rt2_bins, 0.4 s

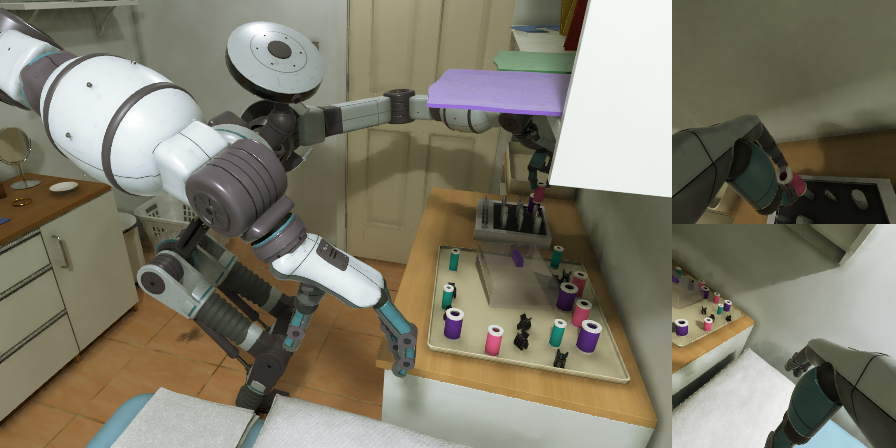R 472 -684 290, 0 0 -100, 100 0 0, 119, tips 21 -14 152, 30 130 154, 6 130 155. L 921 324 155, 1 1 -100, -91 -42 -1, 13, tips 21 -33 153, 23 -78 155, 9 -55 79. Base. Camera 551 -1133 701, -18 87 -45, 98 20 0

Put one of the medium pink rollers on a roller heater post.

0 128 128 128 128 128 128 0 128 128 128 128 128 128 128 128 128 128 127 118 127 131 128 255 128 128 128 128 128 128 128 128 128 128 128 128
